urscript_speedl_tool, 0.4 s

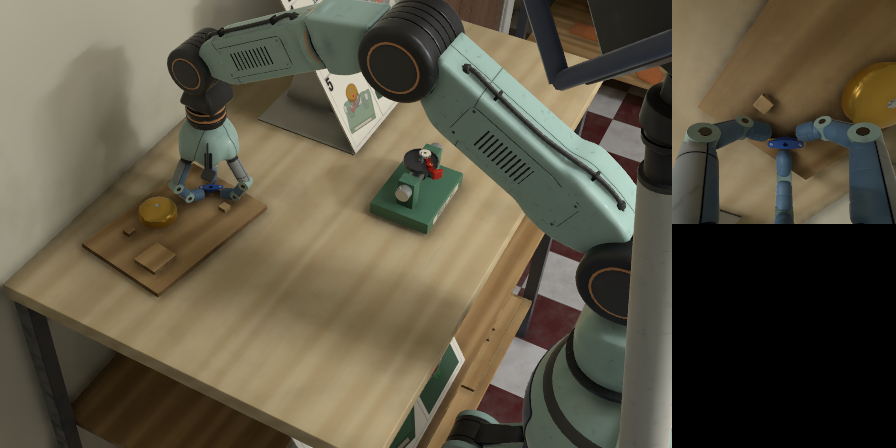R -163 1023 1118, 0 100 1, -91 0 41, 30, tips 0 -24 132, 20 11 132, -20 12 132. Base. Camera 1031, 2 70 72, 100 -3 0

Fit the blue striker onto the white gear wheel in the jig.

speedl(in_tool([0.000, 0.000, 0.000, 0.00, 0.00, 0.00]), a=5)
rq_move(219)
set_thumb([0.000, 0.015, 0.000])
set_index([-0.010, -0.005, 0.000])
set_middle([0.010, -0.005, 0.000])
set_base([0.000, 0.000, 0.000])
